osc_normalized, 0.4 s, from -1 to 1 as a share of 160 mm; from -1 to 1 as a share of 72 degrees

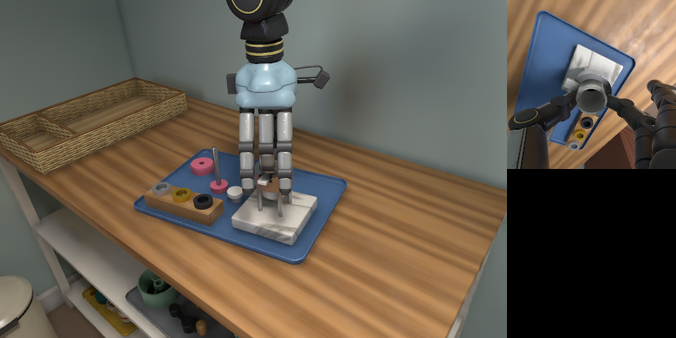R 691 -102 153, -2 0 -100, -59 81 1, 40, tips 0 -33 175, 30 95 176, 0 30 177, -30 94 176. Base. Camera 286 356 504, 60 -61 -53, -74 -67 -6

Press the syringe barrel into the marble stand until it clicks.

[0.004, -0.002, -0.060, 0.000, 0.000, 0.000, 0.67, 0.000, 0.006, -0.006, 0.000, 0.000, 0.000, 0.000, -0.014, -0.010, 0.000, 0.000, 0.000, 0.000, 0.000, 0.000]
